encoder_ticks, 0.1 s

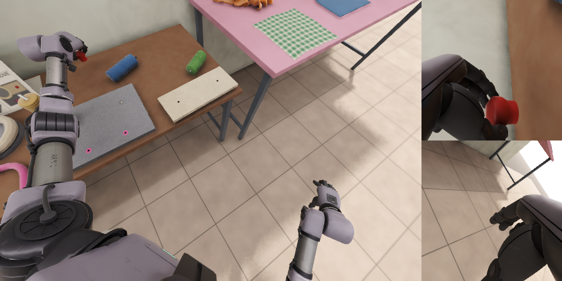R joints -8 20 112 5 -58 5, 468 -390 517, 16 -19 -97, 99 4 15, 96, tips 15 -12 123, 26 105 124, 5 106 125, -16 106 122, -40 102 103. L joints 42 62 47 45 -43 -50, 488 897 771, 13 66 -74, -99 0 -17, 33, tips 15 -21 124, 23 -71 125, 5 -68 125, -12 -42 56, -28 -40 51. Torso joints 140. Base. Head 28 67. Camera 211 28 1229, 35 19 -92, 47 -88 0
1957,2276,3322,2105,1388,2106,96,15,-12,123,26,105,124,5,106,125,-16,106,122,-40,102,103,2521,2748,2577,2557,1558,1474,33,15,-21,124,23,-71,125,5,-68,125,-12,-42,56,-28,-40,51,140,0,0,2048,2367,2806

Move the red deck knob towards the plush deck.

1957,2276,3322,2106,1388,2106,96,15,-12,123,26,105,124,5,106,125,-16,106,122,-40,102,103,2552,2735,2616,2590,1476,1437,18,19,-51,115,22,-55,121,5,-56,120,-12,-43,55,-27,-39,52,140,0,0,2048,2367,2806
